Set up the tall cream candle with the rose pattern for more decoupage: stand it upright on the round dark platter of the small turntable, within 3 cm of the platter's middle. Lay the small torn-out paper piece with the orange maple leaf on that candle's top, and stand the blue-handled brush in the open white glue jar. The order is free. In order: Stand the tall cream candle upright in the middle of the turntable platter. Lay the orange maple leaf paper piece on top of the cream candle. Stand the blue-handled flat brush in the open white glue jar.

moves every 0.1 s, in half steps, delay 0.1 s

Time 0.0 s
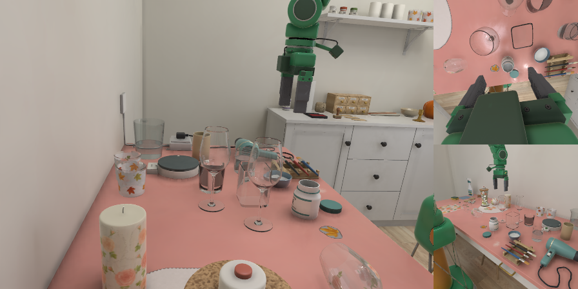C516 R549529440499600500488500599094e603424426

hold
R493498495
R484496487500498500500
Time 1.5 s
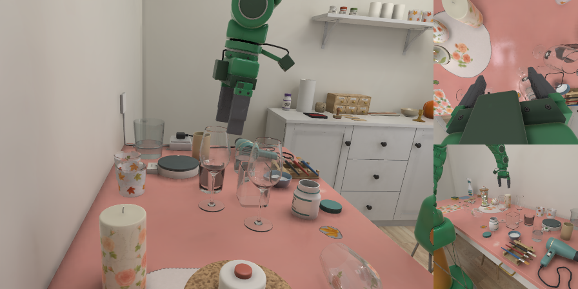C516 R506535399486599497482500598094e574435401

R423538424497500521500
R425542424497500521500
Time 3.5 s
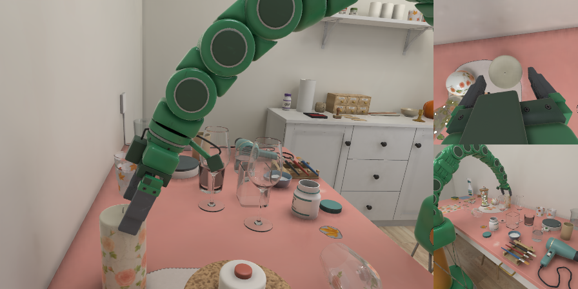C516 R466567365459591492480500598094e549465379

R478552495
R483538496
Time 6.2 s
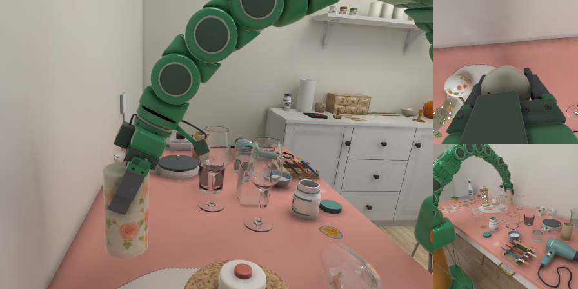C516 R461559373459591489476501597078e546464387

R501458607500492500500
R501464607500494500500
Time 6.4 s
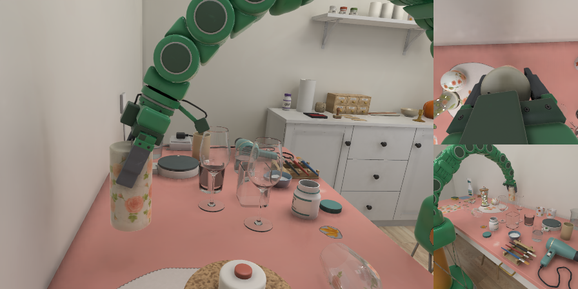C516 R461553383460591488471500596078e547460396

R499464608
R501466609501502502500
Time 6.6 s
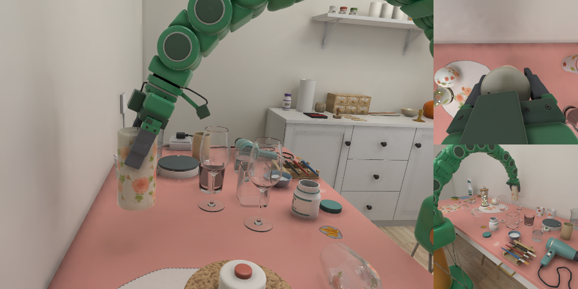C516 R461549394460591486469501595078e548458405

R502470611500506500500
R499472611500510500500
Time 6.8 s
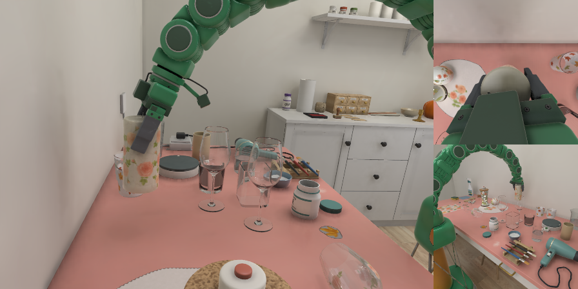C516 R461546406460591487469500595078e549456414

R498472612500518500500
R498476612501522502500
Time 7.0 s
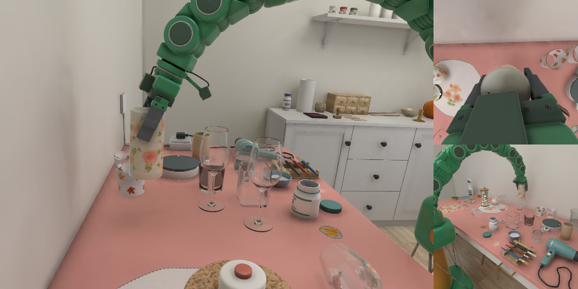C516 R461543418460591488473501596078e550456421

R502484614501526502500
R505490614500530500500
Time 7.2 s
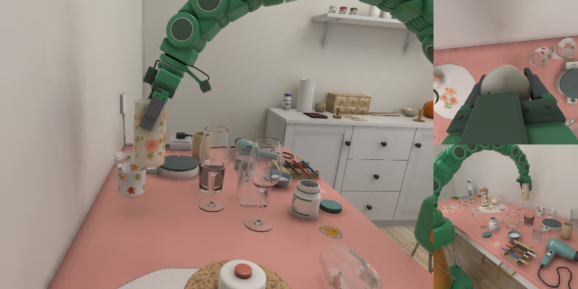C516 R460541430458591491481500598078e550455427

R506494615502532499500
R507498614500530500500
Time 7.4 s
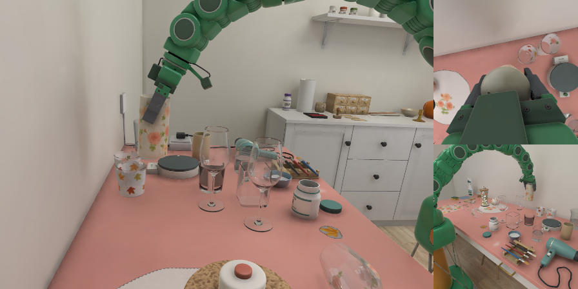C516 R461540443458591496491500600078e551456433

R509502613500530500500
R512504613500530500500
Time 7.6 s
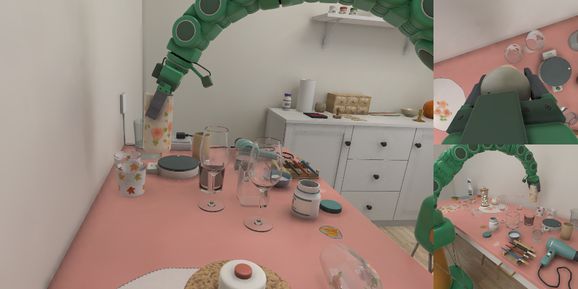C516 R461540455458591501503500600078e551457439

R513506612501528502500
R516510612501528502500
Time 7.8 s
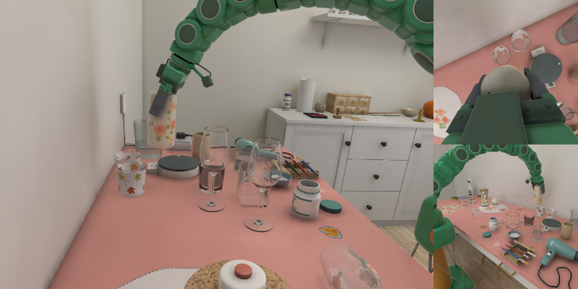C516 R462541468459591505514500599078e551459444

R518516611500528500500
R518520611500528500500
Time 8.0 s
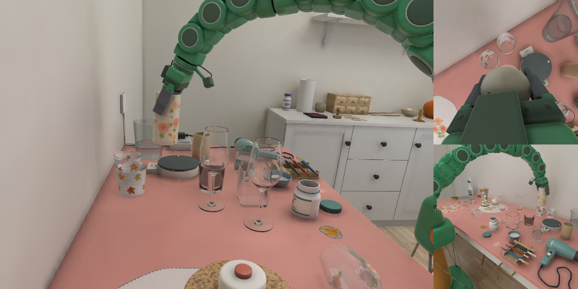C516 R464542480459591510524500597078e551461450

R519526609501526502500
R518532602501524502500
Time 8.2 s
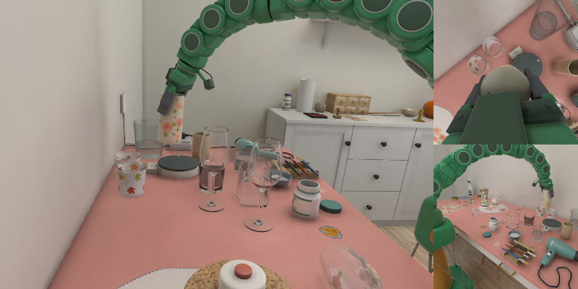C516 R466545492461591514534501594078e551464456

R513550578500520500500
R510566552502514499500
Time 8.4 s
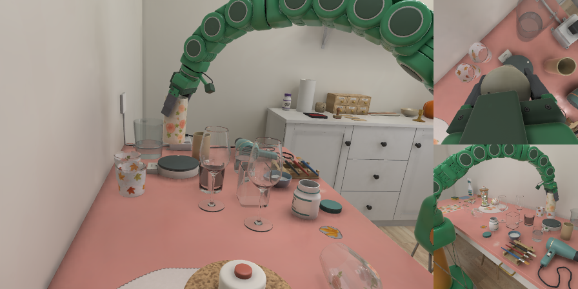C516 R468549503461591517542501591078e551468462

R506558526
R502536509
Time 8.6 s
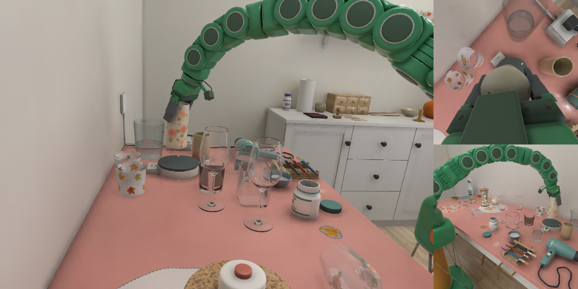C516 R469556510463591520547500588078e549474465

R502514499
hold
